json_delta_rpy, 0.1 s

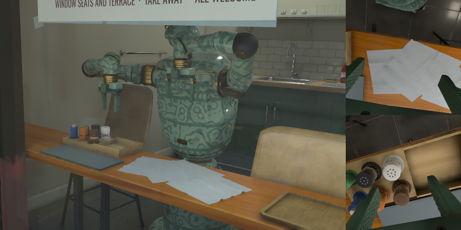R 386 -250 178, 0 -1 -100, 0 100 -1, 70. L 326 97 264, 0 0 -100, 0 100 0, 110. Base. Camera 1525 989 474, -78 -60 -19, -62 79 4

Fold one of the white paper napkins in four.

{"right": {"position": {"x": 0.0, "y": 0.4, "z": 0.1}}, "base": {"forward": -0.4, "left": 25.3, "turn_left": -0.1}}
